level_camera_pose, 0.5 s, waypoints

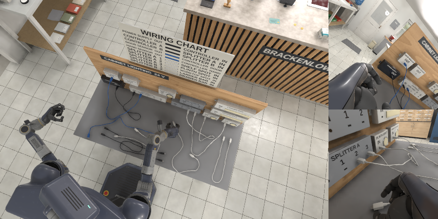R 67 1364 339, 7 77 64, 99 0 -11, 19, tips 15 23 124, 15 71 125, 6 43 74, -10 40 66, -22 39 59. L -626 1222 377, 99 14 1, 1 0 -100, 25, tips 16 -19 107, 17 -74 108, 6 -44 74, -10 -40 66, -21 -39 60. Base. Camera 1402, 0 95 31, 100 0 0
R517841335507577564599500489019t500500500i500500500m500500500r500500500l500500500 L343806344599514501501500400025t500500500i500500500m500500500r500500500l500500500 B500500500

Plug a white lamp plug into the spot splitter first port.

R518841333476577559593500537019r500500499l501500500 Lr500500499l500500499
